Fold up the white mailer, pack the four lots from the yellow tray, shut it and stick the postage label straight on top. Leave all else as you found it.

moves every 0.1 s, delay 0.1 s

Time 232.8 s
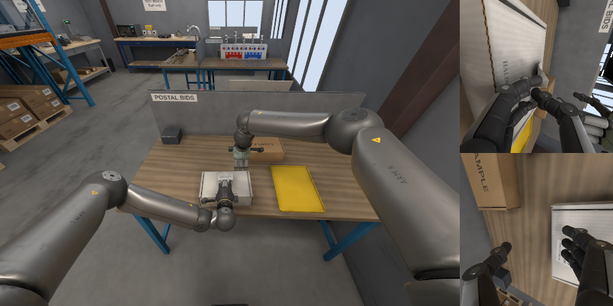C541 R512640401499590544502544410085t500448645i523551647m500551647r477551647e563548321 L494655370498541591500409541000t500500642i523500645m500485646r477498645e420585311

R481506509502500500500t500499500i500501500m500500499r500500499
R482507508502500500500t500496500i500504500m500504500r500504500
R483508506502500500500t500499500i500501500m500501500r500501500
R484508505502500500500t500496500i500503500m500504500r500504500
R485510504t500499500i500500499m500499500r500500499
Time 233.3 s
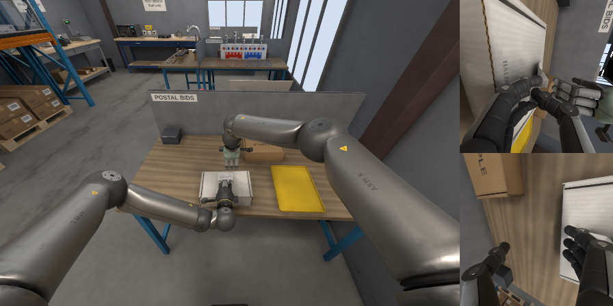C541 R501644407500588547502547412092t500445645i523554647m500554647r477554647e549554321 L494655370499541591500409541000t500500642i523500645m500485646r477498645e420585311

R486512503t500496500i500503500m500503500r500503500
R488512502t500494500i500506500m500506500r500506500
R492511500t500490500i500510500m500510500r500510500
R498508499t500488500i500511500m500511500r500511500 L500498500
R501507499t500492500 L501498501
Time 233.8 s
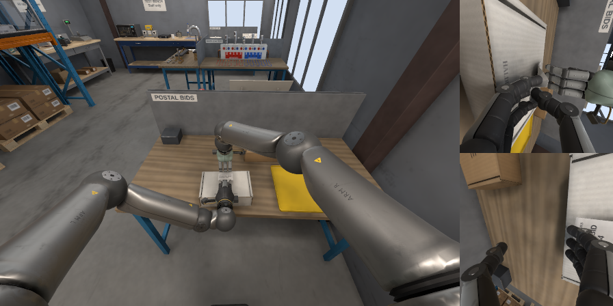C541 R494651409500588548502548412103t500439645i523560647m500560647r477560647e538561319 L494655370499541591500409541000t500500642i523500645m500485646r477498645e420585311

R501507498t500495500 L501498501m500503499
R501506498m500502500 Lt500499500m500501500
Rr500502500 Lt500501500m500500499
R501505498501500500500r500503500 Li500499500m500500499r500499500
Ri500502500m500503500 Lt500502500i500498500m500499500r500498500
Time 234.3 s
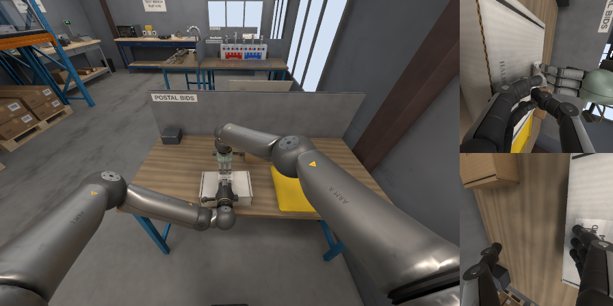C541 R494652410499588547501547412118t500431645i523567647m500566647r477566647e536563319 L494655371498541591500409541000t500500642i523500645m500484646r477498645e420585312

Rm500503499r500504499 Lm500499500
Rm500504499 Lt500503500i500497500m500497500r500497500
Rr500504499 Lt500509501i500492501m500493500r500493501
Ri500503499m500504499r500505499 Lt500514502i500487501m500489500r500490501
Lt500513502i500488501m500489500r500490501
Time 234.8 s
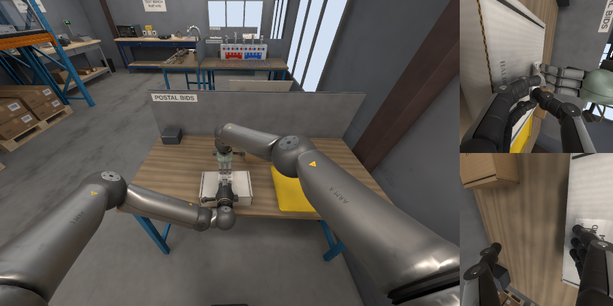C541 R494652410499588547501547412119t500430645i523567647m500567647r477566647e536563319 L494655371499541591500409541005t500503642i523497645m500481646r477495645e420585311

Rr500505498 Lt500510502i500491501m500491500r500493501
Rm500505498r500505498 Lm500492500
hold
R501506494500500500500i500503499r500505498 L500500499
R501507490498500500500
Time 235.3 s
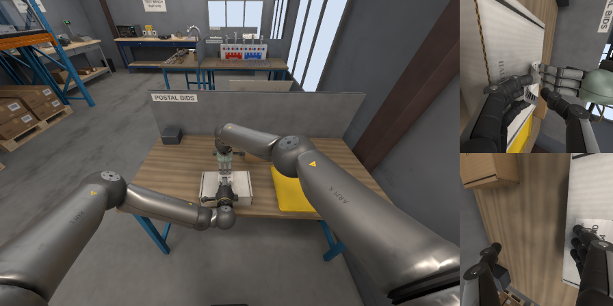C541 R494652410499588547501547412120t500430645i523568647m500567647r477567647e536563319 L494654371499541591500409541025t500516645i523485646m500474646r477485646e420585311

R501507488497500500500 L500500500t500501500m500494501
R501508488496500500500m500505499r500505499 L500500501
R501508488496500500500i500505499m500505499r500505499 L500500501
R501508488496500500500m500505499 L500500502m500495501
R501508488496500499500i500505499
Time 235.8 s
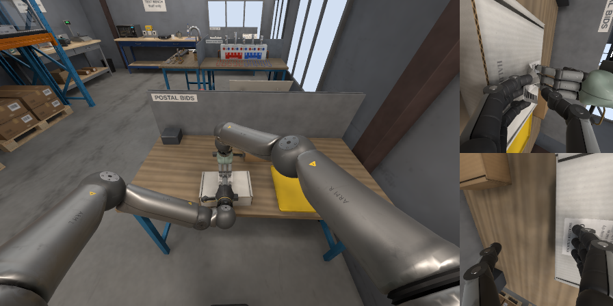C541 R494653406499591541501541409120t500430645i523567647m500567647r477569646e536563319 L494654372499541591500409541027t500517645i523485646m500472646r477485646e419585311

R500508488496500499500m500505499
R500507491r500503500 Lm500497501
Rr500504499
L500501500501500500500m500498501
Lm500499501
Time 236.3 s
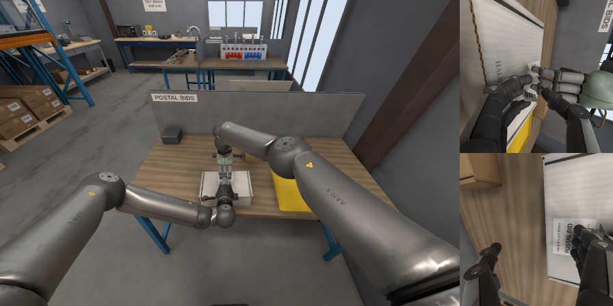C541 R494654402500594535501535406120t500430645i523569647m500568647r477567647e534563318 L494654372499541591500409541029t500517645i523485646m500471647r477485646e419586311

hold
Ri500502499
Rm500505498 L500500498m500499500
L500499495
Ri500501499 L500498492
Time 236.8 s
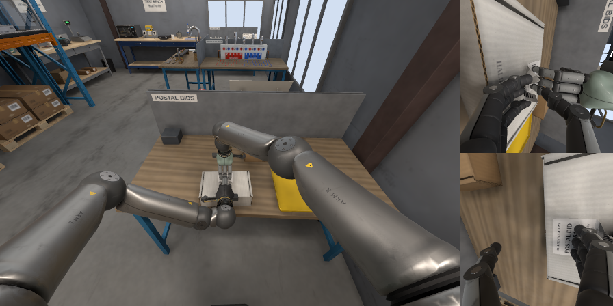C541 R494654402500594535501535406120t500430645i523570646m500568647r477568647e534563318 L494654372499541591499409541027t500517645i523485646m500472647r477485646e419585311

Ri500499500 L501497490
Rm500502499r500503499 L501497489m500500499
Ri500498501 L501497490m500502499
R502504499502500500500i500498501m500497501r500498501 L501497493m500504498
R501504499i500497501m500496502r500495502
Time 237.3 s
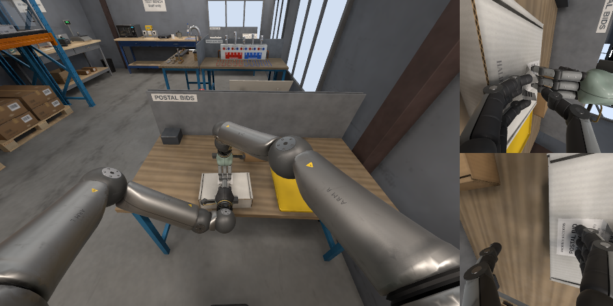C541 R494655402499594534501534406126t500430645i523570646m500574644r477575644e534563318 L494654368499540591500409540031t500517645i523485646m500468648r477485646e420583312

Rm500495502r500494502 L500499498m500504499
Ri500497501m500495502r500493502 Lm500503500
Rr500493502
Ri500497501m500495502r500493502 Lm500503500
Rm500494502 L501500500m500503500
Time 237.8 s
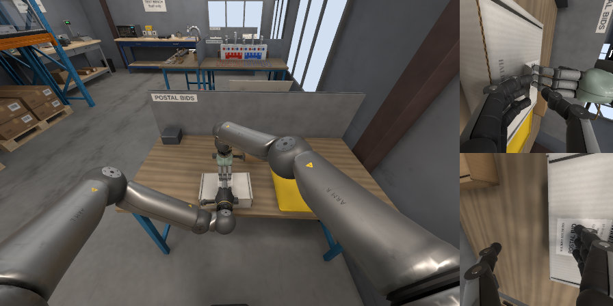C541 R494655401499594534501534406124t500430645i523569646m500572645r477569646e534563319 L494653367499541591500409541025t500517645i523485646m500475646r477485646e420582313

Rm500493502 L501500501m500503500
Ri500497501r500498501 Lm500503500
Rm500492502 Lm500503500
Rr500499501 Lm500503500
Rm500495502r500499501 Lm500503500
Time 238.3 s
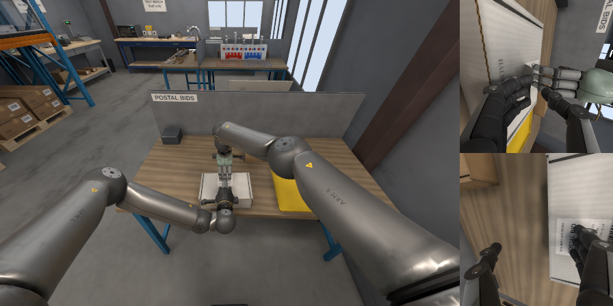C541 R494655401499594534501534406121t500430645i523568646m500569646r477566647e534563319 L494653368499541591500409541021t500517645i523485646m500478646r477485646e420583313

Rm500499501 L500500497t500502500i500498500m500501500r500498500
Rm500503500r500499501 L500501490m500502500
R501505498m500504499 L500501482499500500500t500503500i500497500m500500501r500497500
R502505492i500498501m500504499r500499500 L499500476496500500500
R501505487m500505498 L495500472493500500500r500498500
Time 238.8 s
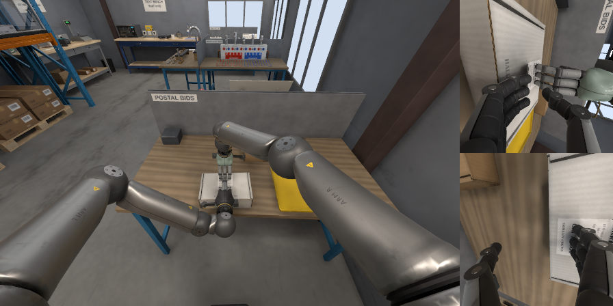C541 R494655401499594534501534406116t500430645i523567647m500564648r477567647e534563319 L494654364499541591499409541020t500519645i523483646m500481646r477483646e421581313

R501506484m500506498r500502499 L486501469489500500500
R501506482i500504499r500504499 L478500469486500499500
R501506481i500507499m500508498r500506499 L470500473486500499500
R500506482i500509498r500507499 L472501481489500500500
R500506483i500510498m500507498r500507498 L484501491
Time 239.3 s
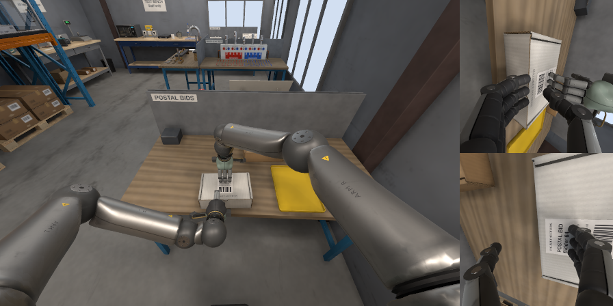C541 R494655395500594535501535406118t500430645i523561649m500566647r477563648e543560321 L485654348499559581499419559022t500520645i523481646m500481647r477481647e401591302

R501506483i500510497r500507498
R502506483i500510497m500499501r500508498
R502506483i500511496m500497501r500507498
R502506483i500512496m500496501
R501506482m500498500r500506498e507500501 L500499498
